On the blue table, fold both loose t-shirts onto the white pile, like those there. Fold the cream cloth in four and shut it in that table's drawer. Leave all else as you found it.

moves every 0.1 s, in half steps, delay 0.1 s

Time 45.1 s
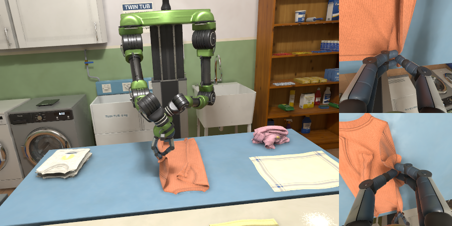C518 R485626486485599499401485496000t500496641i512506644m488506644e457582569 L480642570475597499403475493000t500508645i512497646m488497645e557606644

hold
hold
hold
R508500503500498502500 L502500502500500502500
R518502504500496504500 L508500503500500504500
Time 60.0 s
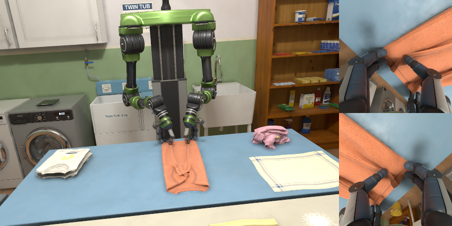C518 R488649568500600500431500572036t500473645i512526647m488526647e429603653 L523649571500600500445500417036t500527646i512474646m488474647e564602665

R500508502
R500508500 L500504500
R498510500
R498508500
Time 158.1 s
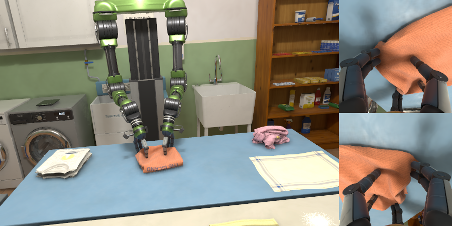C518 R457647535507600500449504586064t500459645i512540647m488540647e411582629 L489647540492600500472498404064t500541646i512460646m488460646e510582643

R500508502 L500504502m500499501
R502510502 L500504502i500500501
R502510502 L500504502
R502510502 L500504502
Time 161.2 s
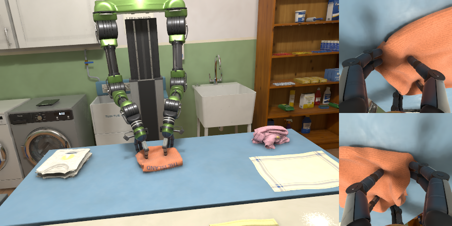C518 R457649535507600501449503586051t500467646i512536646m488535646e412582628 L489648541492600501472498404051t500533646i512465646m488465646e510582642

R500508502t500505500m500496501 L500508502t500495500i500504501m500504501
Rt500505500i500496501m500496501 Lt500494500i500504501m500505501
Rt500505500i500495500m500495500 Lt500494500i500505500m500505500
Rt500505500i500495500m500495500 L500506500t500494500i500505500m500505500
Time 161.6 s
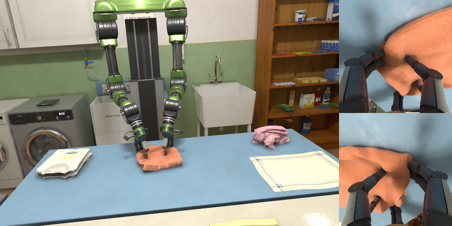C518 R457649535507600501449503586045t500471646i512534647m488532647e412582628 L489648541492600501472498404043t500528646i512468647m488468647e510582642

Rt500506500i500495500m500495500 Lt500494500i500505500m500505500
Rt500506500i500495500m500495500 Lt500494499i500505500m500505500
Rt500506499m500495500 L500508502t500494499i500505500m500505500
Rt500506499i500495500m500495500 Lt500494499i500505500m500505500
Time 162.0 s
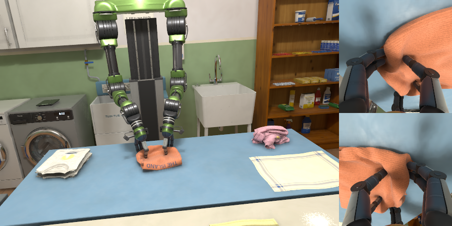C518 R458649535507600501449503586037t500476646i512531646m488529647e412582628 L489648540492600501472498404034t500523646i512472646m488471646e510582642

Rt500506499i500501500m500495500 Lt500495500i500505500
Rt500506500m500495500 Lt500495500i500505500m500504500
Rm500501500 Lt500495500i500505500m500504500
Rt500506500m500501500 Lt500494499m500504500
Rt500511496i500492499m500492498 Lt500493499i500505500m500504500
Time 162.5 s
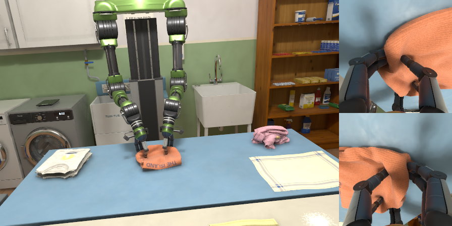C518 R458649535507600500449503586033t500480646i512532646m488528646e412582628 L489649540492600500472498404025t500518646i512476646m488475646e510582642

R497510504t500520491i500484497m500483496 Lt500498499m500499500
Rt500527485i500477494m500476492 Li500505500
Rt500523488i500480495m500480494 Li500505500
R498508502i500484496m500484495 Li500505500
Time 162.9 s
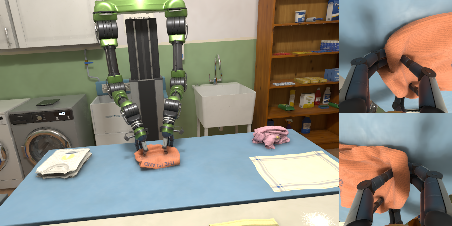C518 R458650535508600500449504586008t500493640i512520644m488517644e412582628 L489649540492600500472498404024t500518646i512479647m488475646e510582642

R498508502t500516492 Lt500499500i500505500m500499501
R498510502m500484495 Li500506500
Ri500486496 Lt500494498i500505499m500503500
Rm500484495 Lt500483493i500513496m500511498
Rt500517491 Lt500474487i500520492m500519494
Lt500474486i500521491m500519493
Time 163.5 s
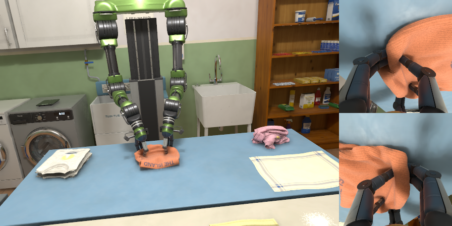C518 R458650535508600500449504586008t500493641i512520644m488517644e412582628 L489649540492600500472498404010t500510643i512485645m488481645e510582642

Lt500479489m500516495
R497508504m500483494 L502506502
L501508504i500517493
hold
Ri500486496 Li500518493m500514495
L502508502
L502510502
hold
R496510501
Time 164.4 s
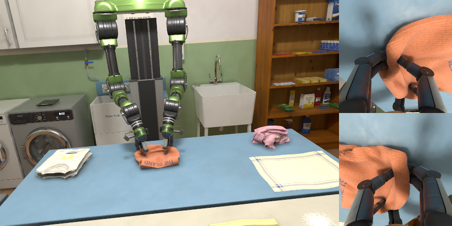C518 R458650535508600500449504586008t500493641i512520644m488517644e412582628 L489649540492600500472498404007t500509642i512486645m488484644e510582642

Rt500518491 L501508504
hold
R497510504i500485496
hold
Ri500485495 L502510502
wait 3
R498504502 L501504504
R496500501 L504498503
R496490501 L504490503
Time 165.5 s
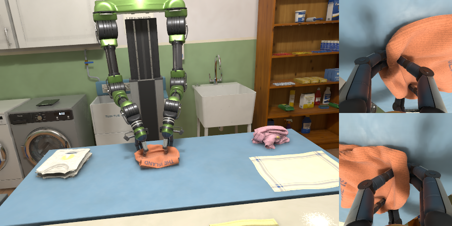C518 R458649535508600500449503586008t500493642i512520644m488517645e412582628 L489649540492600500472498404007t500509642i512486645m488484644e510582642

R496482501 L504482501
R496474501t500518490i500485495 L504474501498500500500t500480489
R496468501m500483494 L504470501
R496466499 L504466503
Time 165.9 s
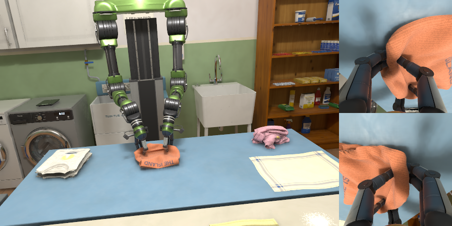C518 R458646534508600500449504586007t500493642i512519644m488516645e411582629 L489646540492600500472498404006t500508642i512486645m488485644e510582643

R498466500500500500500m500483494 L504466501
R498466500t500519490 L504466499
R498466498i500485495 L504468499
R496470497m500483493 L502470498
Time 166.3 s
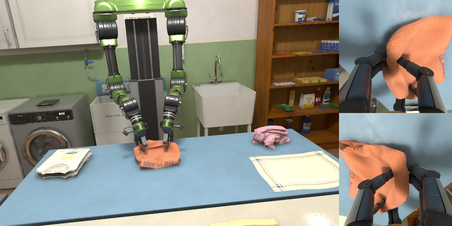C518 R458641534508600501449503586007t500493642i512519645m488516645e411582629 L490641540492600499473497404006t500508642i512486645m488485644e510582643

R496474499m500482493 L502474500
R496480499 L502480500
R498484500i500484494 L502484500
R498490502500500500500
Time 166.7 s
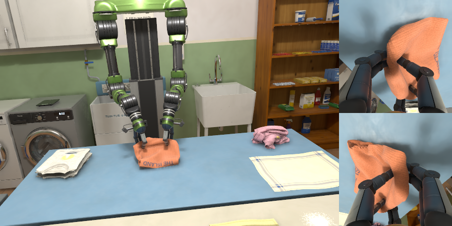C518 R457638534508600501449504586007t500493642i512519645m488516645e411582629 L490637540492600499472497404006t500508642i512486645m488485644e510582643

R498494502
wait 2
L502498500498502500500
R498494500 L502494498
R499486496 L501486496
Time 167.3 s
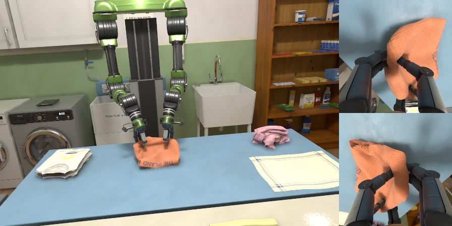C518 R457637534508600501449503586007t500493642i512519645m488516645e411582629 L490637539492600499472497404006t500508642i512486645m488485644e510582643

R501476492 L502476490
R502464488 L502464486500502500500
R502456486500498500500 L503456482
R503452484 L501452480
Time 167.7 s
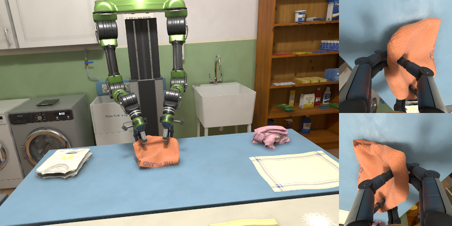C518 R458633532508600501449504586007t500493642i512519645m488516645e412581627 L490633538492600499471497404006t500508642i512486645m488485644e510581641

R503450484 L501450480500502500500
R503448484 L501448480
R502448486 L501446484500502500500
R502446488498498500500 L503446484
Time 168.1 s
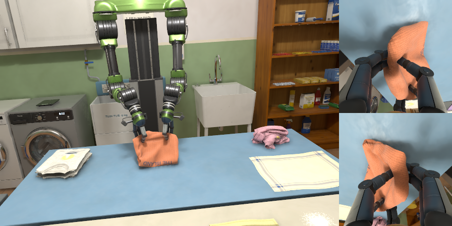C518 R459626530508600501448503585007t500493642i512519645m488516645e413581624 L490626534492600499470497404006t500508642i512486645m488485644e510580637

R500446488 L502446486498502500500
R500446490 L502448488498504500500
R500446490 L500446488
R499446492 L500446488
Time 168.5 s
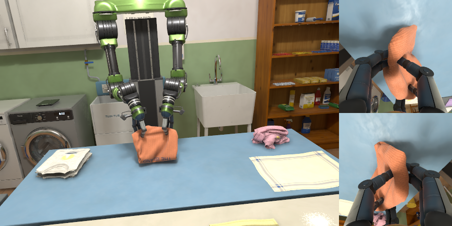C518 R459617527508600500447504585007t500493642i512519645m488516645e414580621 L490617532492600499469496405006t500508642i512486645m488485644e510579633

R500446490500498500500 L500446490500502500500
R500446490 L502446490
R501448492 L502446490500504500500
R501446492 L501446492
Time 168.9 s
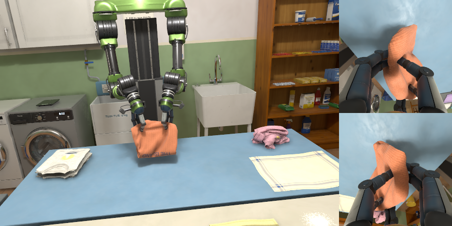C518 R459609526508600500447504585007t500493642i512519645m488516645e415578617 L490609530492600499468496405006t500508642i512486645m488485644e509578629

R501446494 L501446492
R499446494 L501446494500502500500
R499448496500498500500 L501448496
R499454496 L501454496500502500500
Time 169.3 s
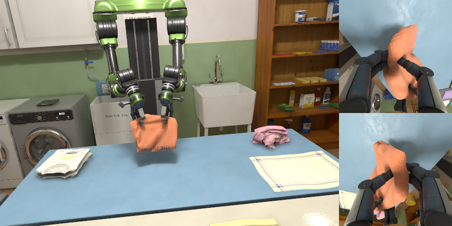C518 R459601524508600500447504584007t500493642i512519645m488516645e416577614 L491601528492600499467496406006t500508642i512486645m488485644e509576625

R498464498 L500464498
R500472498 L500472500500502500500
R500480500 L500480500
hold
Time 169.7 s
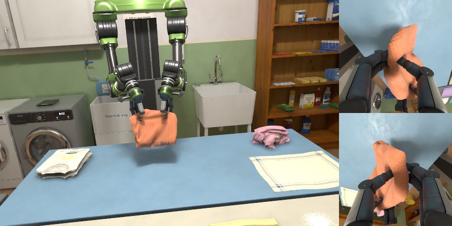C518 R459595523508600501446504584007t500493642i512519645m488516645e417576612 L491595527492600499466496406006t500508642i512486645m488485644e509575623

hold
hold
hold
hold
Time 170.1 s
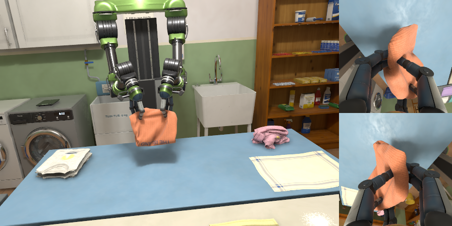C518 R459594523508600501446504584007t500493642i512519645m488516645e417576611 L491594527492600499466496406006t500508642i512486645m488485644e509575623

hold
hold
hold
hold
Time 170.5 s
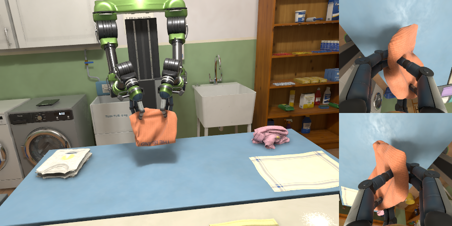C518 R459594523508600501446504584007t500493642i512519645m488516645e417576611 L491594527492600499466496406006t500508642i512486645m488485644e509575623

hold
hold
B500499500
B501494498
B502485495
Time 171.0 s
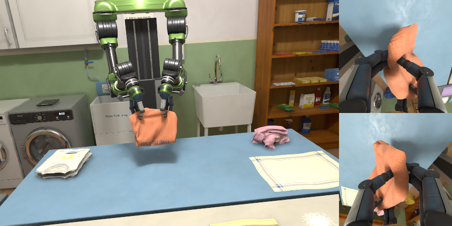C518 R459594523508600501446504584007t500493642i512519645m488516645e416576611 L490594527492600499466496406006t500508642i512486645m488485644e508575622

B503475493
Li500519492 B503465491
B504457488
B505450486
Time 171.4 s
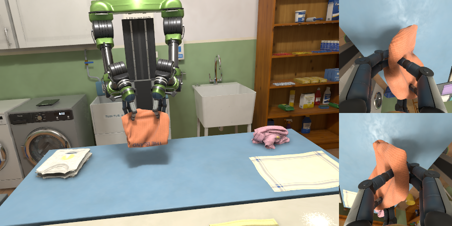C518 R444594520508600500448504585007t500493642i512519645m488516645e401576609 L476594523491600499464496407006t500508642i512486645m488485644e493575618

B506445484
Lt500480489 B506440483
B506437482
B506435482
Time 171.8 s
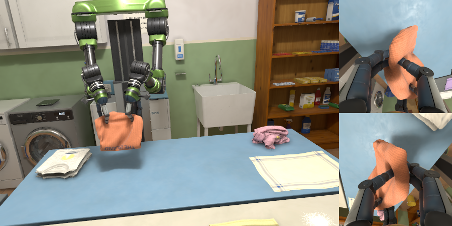C518 R412594515508600500452504588007t500493642i512519645m488516645e373576606 L444594517491600500459496409006t500508642i512486646m488485644e465575610

B507435482
Lm500514495 B507436482
B506438482
B505442483
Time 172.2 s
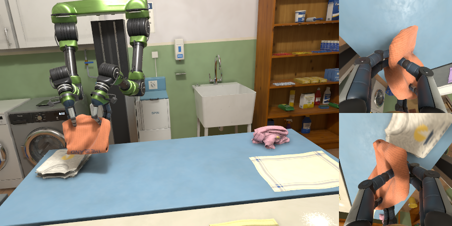C518 R375594511509600500457504590007t500493642i512519645m488516645e342576604 L407594511492600500454496411006t500508642i512486646m488484644e434575603

B505448485
B505455487
B504462489
B503470491
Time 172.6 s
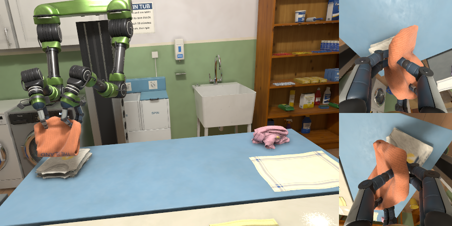C518 R347594510509600499461504592007t500493642i512519645m488516645e319576604 L378594509492600501450497413006t500508642i512485646m488485645e412575599

B502479494
B501489497
hold
hold
